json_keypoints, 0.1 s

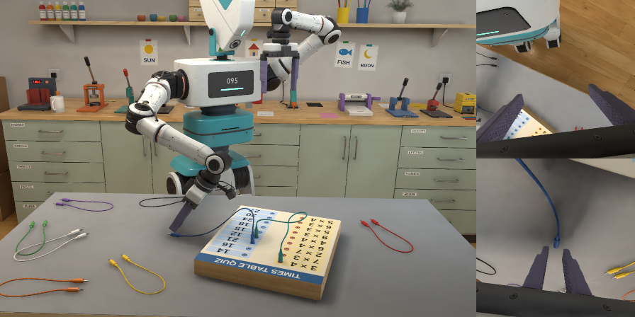R 438 -377 43, -39 -38 -84, 70 -72 0, 27. L 277 129 413, 0 0 -100, 0 100 0, 128. Base. Camera 1597 -873 660, -81 50 -30, 53 85 1
{"right": {"points": [484.5, -331.5, 143.8, 421.5, -360.0, 42.9, 454.4, -393.9, 43.1]}, "left": {"points": [276.8, 128.9, 532.5, 276.7, 202.7, 412.4, 276.8, 54.7, 412.6]}, "base": [0.0, 0.0, 0.000]}

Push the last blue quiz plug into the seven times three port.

{"right": {"points": [484.3, -331.5, 123.9, 421.5, -360.0, 22.9, 454.3, -393.9, 23.1]}, "left": {"points": [276.9, 128.8, 532.5, 276.8, 202.6, 412.4, 276.8, 54.6, 412.6]}}
